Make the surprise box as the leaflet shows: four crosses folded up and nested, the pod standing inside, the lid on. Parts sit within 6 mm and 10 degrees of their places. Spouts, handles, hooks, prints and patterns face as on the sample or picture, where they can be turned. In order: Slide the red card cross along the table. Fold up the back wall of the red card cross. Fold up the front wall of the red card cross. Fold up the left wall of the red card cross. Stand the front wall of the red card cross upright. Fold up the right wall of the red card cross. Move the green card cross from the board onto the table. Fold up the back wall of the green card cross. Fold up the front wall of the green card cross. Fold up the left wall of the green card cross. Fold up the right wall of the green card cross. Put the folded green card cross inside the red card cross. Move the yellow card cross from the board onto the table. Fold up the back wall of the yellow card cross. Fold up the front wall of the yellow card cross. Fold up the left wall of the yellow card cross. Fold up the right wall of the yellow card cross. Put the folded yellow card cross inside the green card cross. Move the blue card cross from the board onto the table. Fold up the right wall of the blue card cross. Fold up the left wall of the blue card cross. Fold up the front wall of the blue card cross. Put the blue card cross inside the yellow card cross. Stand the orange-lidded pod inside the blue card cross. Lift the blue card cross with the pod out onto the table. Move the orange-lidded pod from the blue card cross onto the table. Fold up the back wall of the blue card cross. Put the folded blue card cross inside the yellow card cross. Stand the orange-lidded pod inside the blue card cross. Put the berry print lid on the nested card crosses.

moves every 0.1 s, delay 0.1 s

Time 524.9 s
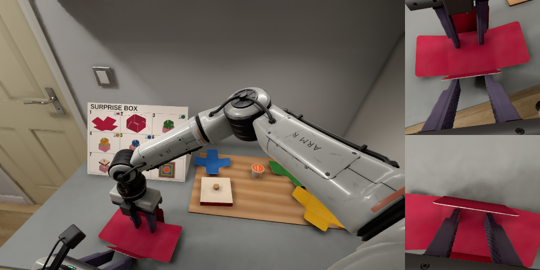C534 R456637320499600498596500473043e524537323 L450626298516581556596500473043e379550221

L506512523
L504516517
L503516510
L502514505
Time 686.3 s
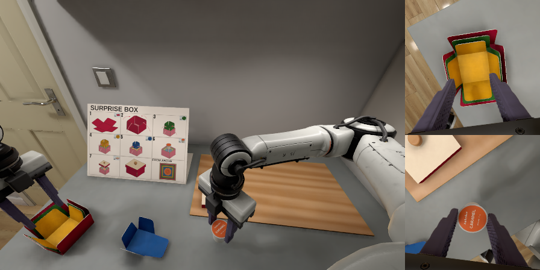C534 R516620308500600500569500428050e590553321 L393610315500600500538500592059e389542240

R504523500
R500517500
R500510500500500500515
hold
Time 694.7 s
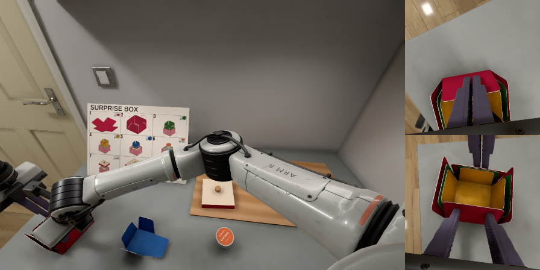C534 R406626313451585521538500592044e511556314 L384624324509599512537486592003e391551242

R503499499 L496500501501500500500
R504499499 L496499502502500499500
R505499498 L495499502502500499500
R506499498 L495499502502500499500
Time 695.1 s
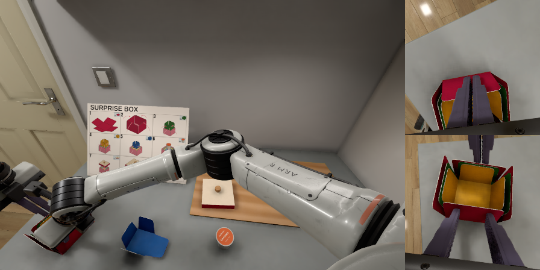C534 R407625312451585521538500592044e513555315 L382624325510599514537484591003e391551242

R506499498 L495500502503500499500
R505499498 L494500502503500499500
R505498498 L495498502503500499500
R509493496 L494490503503500499500
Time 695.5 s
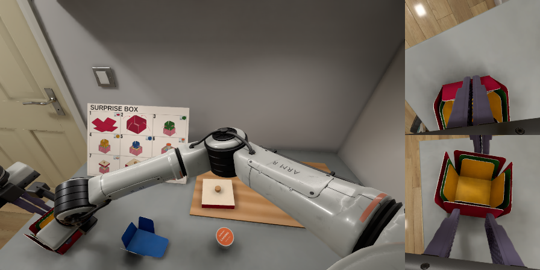C534 R410625311451585521538500592044e515555317 L380623326511598518537479591003e390551241

R514487496 L496481501502500499523
R524484497 L511478493496500502500
R535485498 L527481485491500506500
R541489502 L532488482489500507500
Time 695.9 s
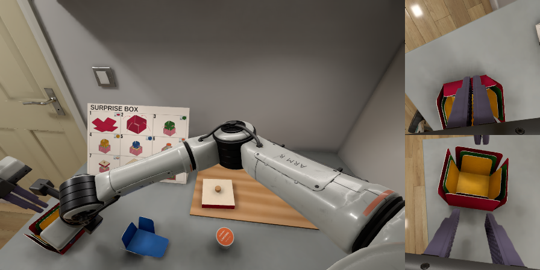C534 R417620310451585521538500592044e520552320 L380617325511598517537480591014e389548239

R542494504 L529494482488500506500
R538497504 L522498486491500505500
R533497504 L514498492495500503500
R523498503 L506499496
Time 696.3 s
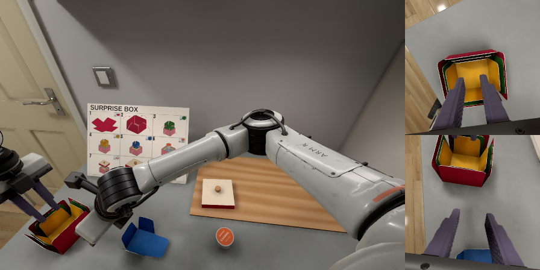C534 R434616311451584521538500592044e536549327 L393613317501600502538498593026e389545240

R514500502
R506501501
L500500500499500500500
R500500500
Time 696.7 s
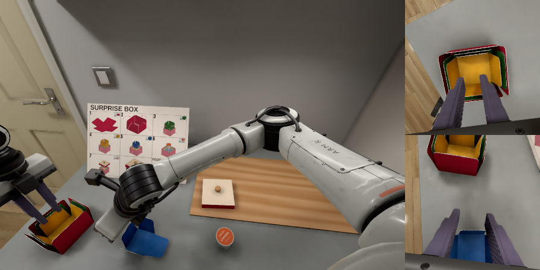C534 R441616312451585521538500592044e542549328 L394613316500600500538500593026e390545241

L500500500
hold
hold
R508501498499499498462 L508500499500506500500e499496498
R518501496498498495500 L517501498500513500500
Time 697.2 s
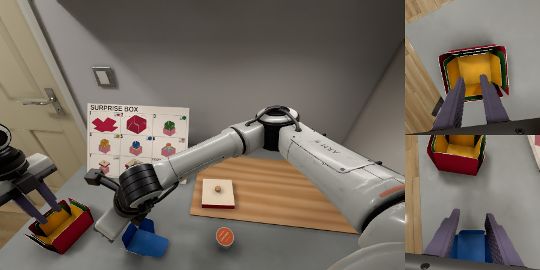C534 R442616312451585520538500592044e543548329 L395613316500600500539500592026e390544241

R528502493498498492500 L530500497500523500500
R535504491497498489500 L541501497500532499500
R537505491496497488500 L548501496500537500500
R537506491496497488500 L550502496500539500500
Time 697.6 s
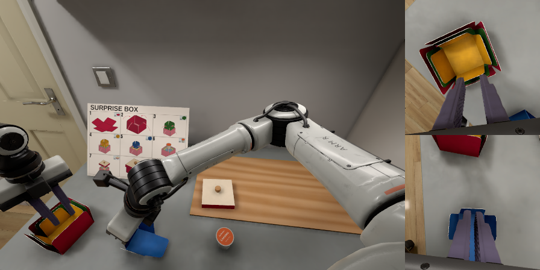C534 R455617308463591515535499594002e549545330 L409613315500600500572500570026e391545242

R537509490496497488500 L551504495500540499500e509500511
R536511491496497489500 L549507495500539499500e511499513
R533513492496498490500 L546507496500536500500
R529514492496498490500 L542507496500533500500
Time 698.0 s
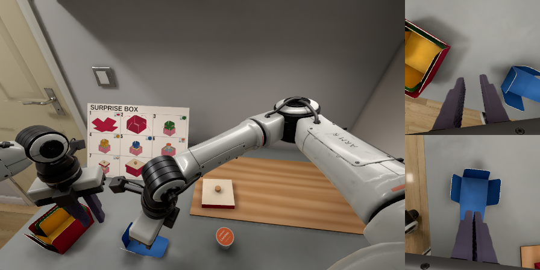C534 R471621304478597508530499595002e554544330 L431616313500600500599500516026e396545248

R523513494497498491500 L534507497500527499500
R517510496498498494500 L526505498500521499500
R512507497498499496500 L518503498500514500500
R507506498499500497500 L511504499500508500500
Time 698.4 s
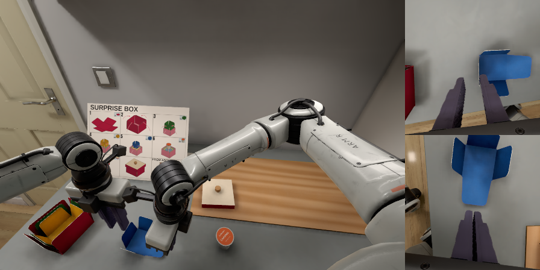C534 R481626302489599503528500596002e556545330 L446618311500600500597500478026e400547252

R501513500 L505511500500504500500
R497520501 L500520500
R496520501 L496530501
R494516501 L492535502
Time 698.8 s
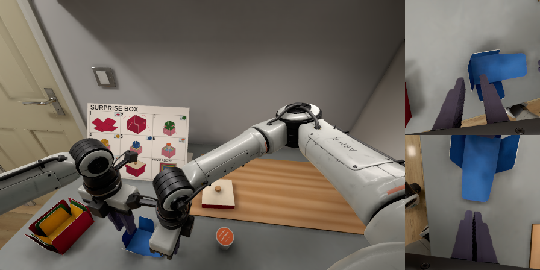C534 R481632302491600503528500596002e554548330 L447623311500600500596500472026e401549252

R491509503 L492529502
R490503503 L493518502e501505500
R493500502 L496511501
R497500501500500502500 L499508501
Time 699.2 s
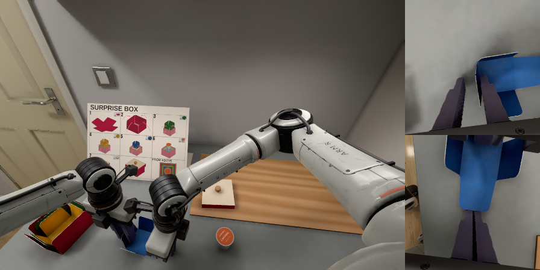C534 R477636303491600503528500596002e551551329 L444636312500600500596500473026e402555251

R497499501503499511500 L500505500
R496496501506500520500
R493491502506500521500
R490488503505500519500
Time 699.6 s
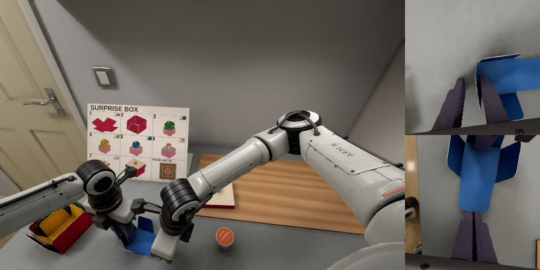C534 R476635303471595509528500596002e563553329 L444637313500600500596500473026e401555251

R482488505505500519500
R476490507505500519500 L501504499
R476491507504500516500
R478493507504500513500
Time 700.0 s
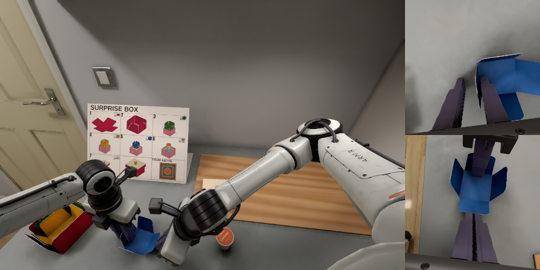C534 R468630305446582516528500596002e571558327 L444636313500600501596500473026e401555251

R478497507502500508500
R478501506
R480505506
R483508505
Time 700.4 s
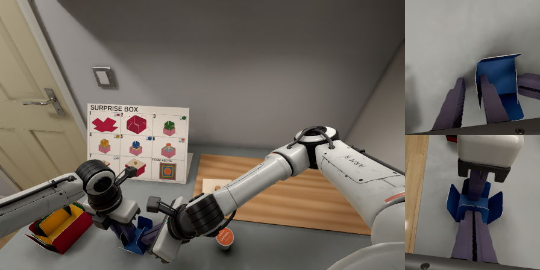C534 R458629308438577517528500596002e566561327 L444636313500600501596500473026e401555251

R490508503
R495506502 L501502499
R498504501 L501489499
L500477499
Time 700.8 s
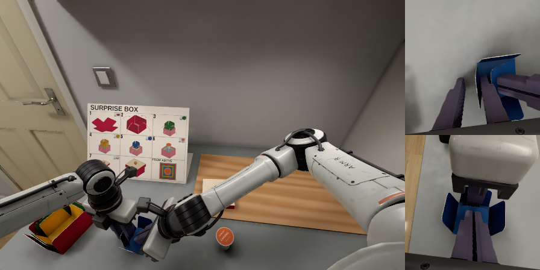C534 R454632309438577517528500596002e563563327 L444636312500600500596500473026e401555251

R500504500 L500480500
R499507500
R499506500
hold
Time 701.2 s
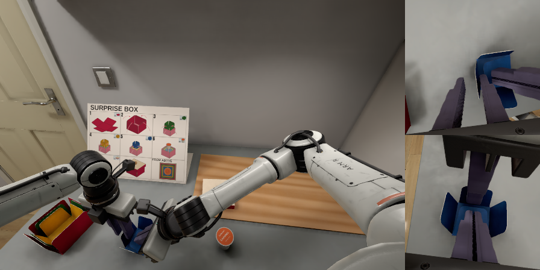C534 R454634309438576518528500596002e562564326 L444630312500600500596500473026e401552251

L500500500
hold
L500498500
R501499500 L500490500
R502496500 L500481500500497499540
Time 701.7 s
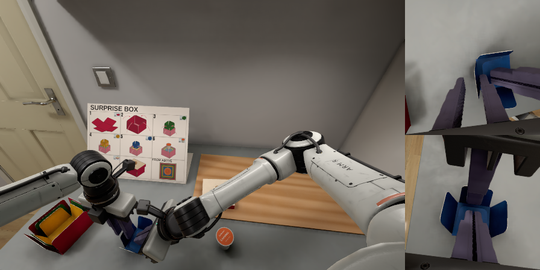C534 R454634309438576518528500596002e563564326 L444629312500600500596500473026e400551251

R501495500 L504477499499485498540
L508479498498472496540e500491502
R500500500 L511488497496463495540
L512496497495457494540
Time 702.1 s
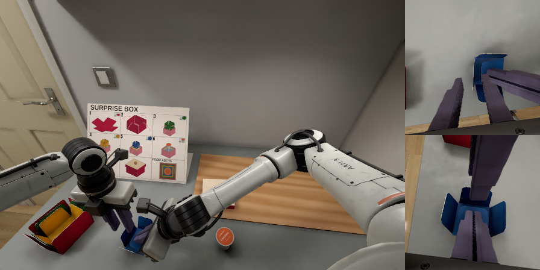C534 R454633309438577517528500596002e563563327 L446621312503600499600497495043e400548251

L513499496494455494540
L513499496493455495527
L513499497492456495500e500501500
L513500497491457495500
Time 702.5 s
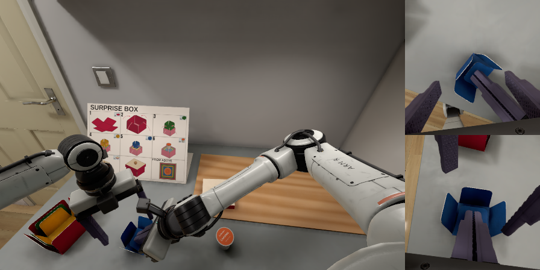C534 R454633309438577517528500596002e563563326 L452619310515599496575492566110e400551251

L511506497491460496500
L510512497491466497500
L506515498495481498500
L502515499499494499460
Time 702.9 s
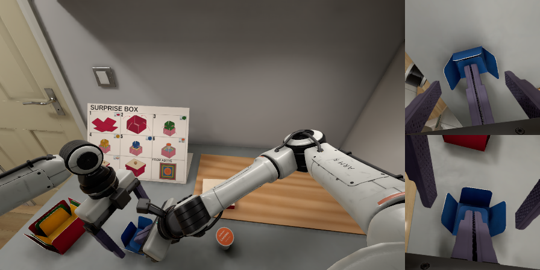C534 R454633309438577517528500596002e563563326 L457622309523597493529500596110e400554250

L500510500500499500460
L500503501500500500460
L500500500
L500500499500501500460
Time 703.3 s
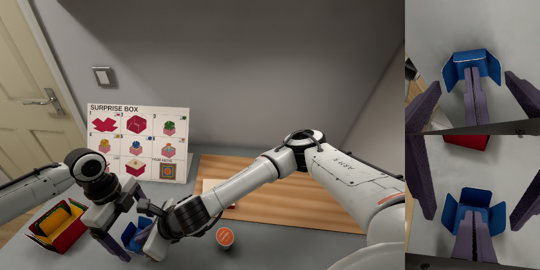C534 R454633309438577517528500596002e563563326 L457626309524597494527500596097e400556250

L500500500500500500460
L500500500
hold
hold
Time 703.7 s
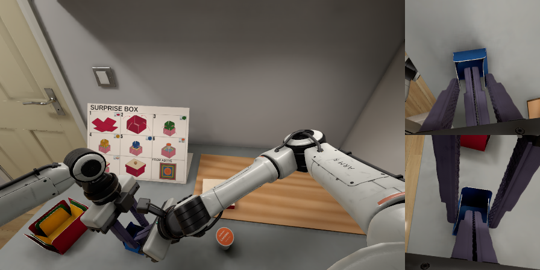C534 R454633309438577517528500596002e563563326 L457626309524597494527500596047e400556250

hold
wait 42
R502497499
R505492498 L500500500500500500497
R515486496500500498500 L500500500500500500496
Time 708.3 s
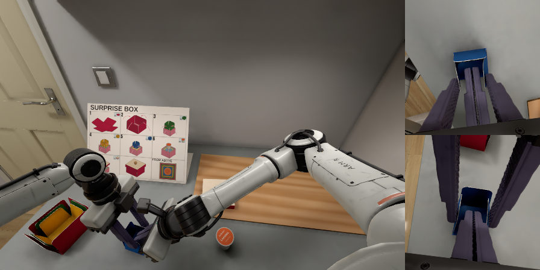C534 R454632309438577517528500596002e563563326 L457626309524597494527500596047e400556250

R526481493499500496500 L500500500500500500509
R532477491499500495500
R534475491499500495500
R530482492498500495500 L500500500500500501497
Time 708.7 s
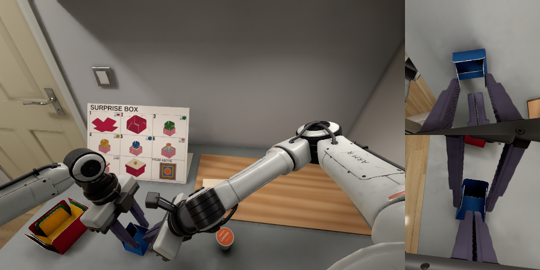C534 R466623306442580517528500596002e573554327 L457626309524597494527500596045e400556250

R526490494497501493540 L500499500
R537493497493506487540 L500494500
R553493500489512482540 L500487500500500500509
R562494504486518479540e522476494 L500476500
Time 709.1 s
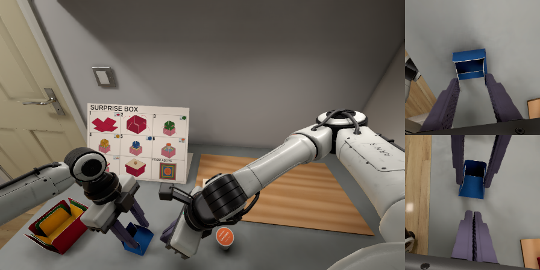C534 R482618304456589513534503594002e581546326 L457624308523597494527500596045e400555250

R564495507486522478540e521480493 L498466501500501500497
R559496507488522479536e518487494 L489461502
R551497506491520481500 L477463503500501499500
R537498505494515485500 L464475504500502499509
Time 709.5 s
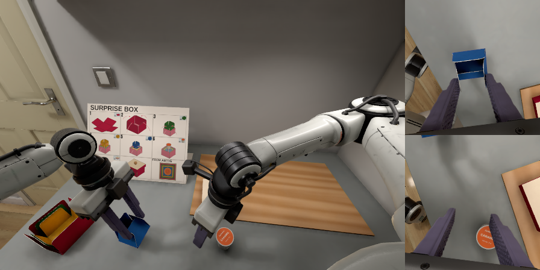C534 R509616306488599504563505578066e590540322 L454609309523597494528500596045e397547249

R522499504497509490500 L454489506499503500509
R510500502 L449497507499503501500
L449500507500503501500
L449500506501503500500
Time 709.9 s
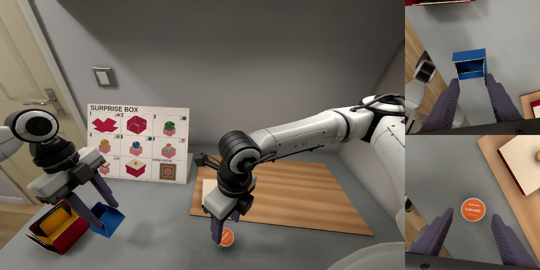C534 R517615307500600500571500570066e591540322 L433605312523597492532500595046e394545245

L449500506501503500500e496493497
Re499499500 L450501507500503501500
L453500507500503501500
L460500505
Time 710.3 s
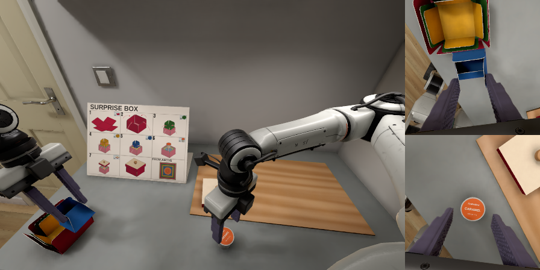C534 R517614307500600500571500570066e591538322 L411603315523597491536500593045e394542246

L468500504500502501500
L478501503
L487501502
hold
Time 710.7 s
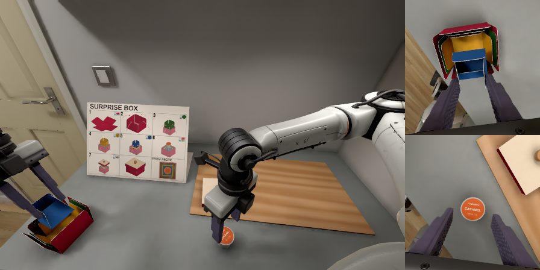C534 R517614307500600500571500570066e590538322 L399603316523597490538500592045e397541249

L499500500
hold
hold
R500505501e499498501 L500504501
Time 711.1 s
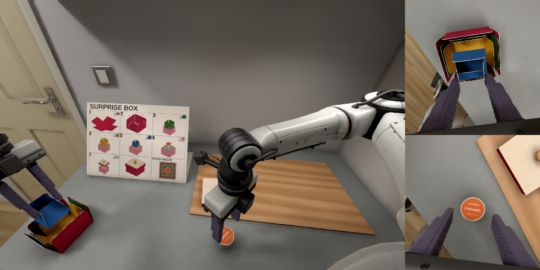C534 R517614307500600500571500570066e590538322 L397603316522597490538500592045e397541249

R500512501 L500510501
R500519500 L501520501501499500500
R501522501499501500500 L501527501
R500518501 L500528501
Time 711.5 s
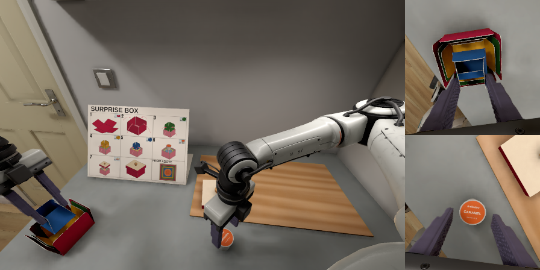C534 R517623307500600500571500570066e590541322 L398612317523597491538500593045e397545249

R500515500500500500500 L500528501
R500511500 L500525500
R500506501 L500520500
R500503500 L499513500
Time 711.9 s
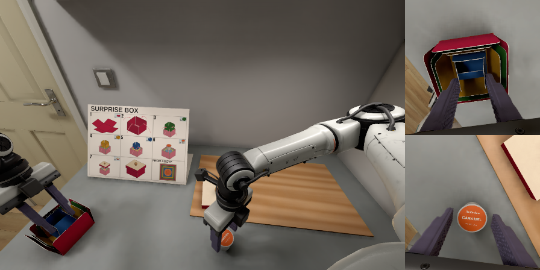C534 R517629308500600499572500570066e589545322 L398624317523597491537500593045e399552250

L500508500
hold
L500501500
R500499500500500500497 L500500500500500500510
L500500500500500500504
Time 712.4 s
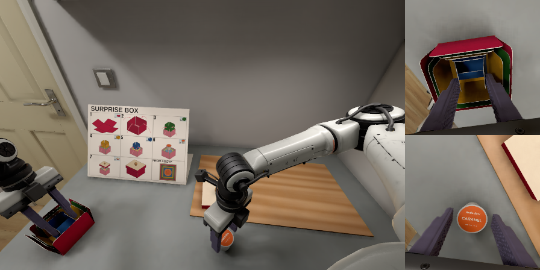C534 R517629308500600499572500570066e589545322 L398627317523597491538499593045e399553250

R500500500
R500500500500500500497
hold
R500500500500500500497
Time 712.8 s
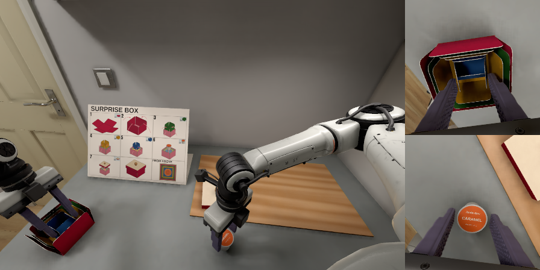C534 R517629308500600499572500570060e589545322 L398627317522597491538500593049e399553250

hold
R500500500500500500497
hold
R500500500500500500497
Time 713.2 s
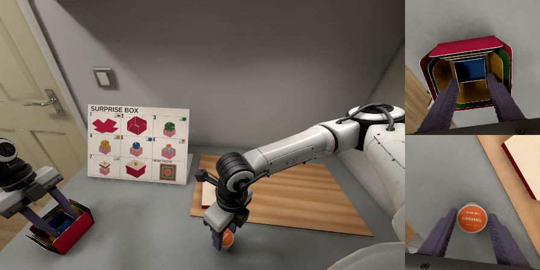C534 R517629308500600499572500570054e589545322 L398626317523597491538500593050e399553250

hold
R500500500500500500497
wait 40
L500500500500500500504
hold
L500500500500500500508
hold
